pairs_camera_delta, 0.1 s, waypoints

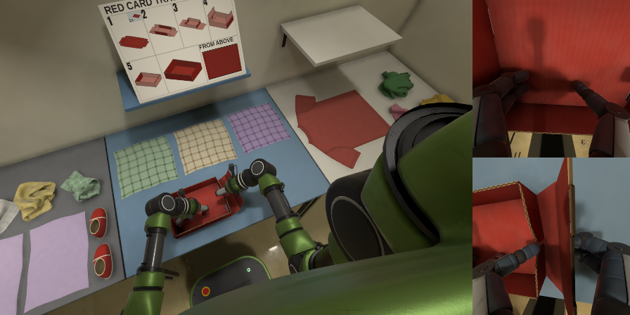R -30 145 958, -27 36 89, 90 -24 37, 29, tips 0 -24 130, 12 21 129, -12 23 130. L -176 245 924, -1 50 87, 93 -32 19, 69, tips 0 44 144, 12 -42 145, -12 -42 145. Base. Camera 939, 0 -50 -86

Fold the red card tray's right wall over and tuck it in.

R: position x=-9 y=+2 z=-8 rotation rx=-10.1 ry=-3.8 rz=+0.3 grip=-1 thumb thumb_x=+0 thumb_y=-1 thumb_z=+1 index index_x=+0 index_y=-3 index_z=+0 middle middle_x=+0 middle_y=+0 middle_z=+0 | L: position x=+0 y=+8 z=+6 rotation rx=-0.3 ry=+0.2 rz=+0.0 grip=+6 thumb thumb_x=+0 thumb_y=+3 thumb_z=+1 index index_x=+0 index_y=-2 index_z=+0 middle middle_x=+0 middle_y=-4 middle_z=+1 | base forward=+0 left=+0 turn_left=+0.0
